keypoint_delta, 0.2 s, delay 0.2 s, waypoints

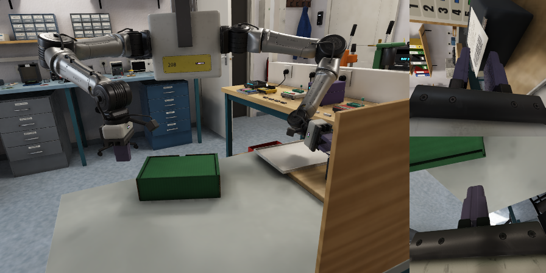R -245 291 661, 0 100 0, -1 0 -100, 0. L 389 330 748, 29 20 -93, -6 98 19, 24. Camera 429, -2 34 94, 100 5 0

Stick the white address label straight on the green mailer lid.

R500500499501501506501501497 L504500488501494499500506502
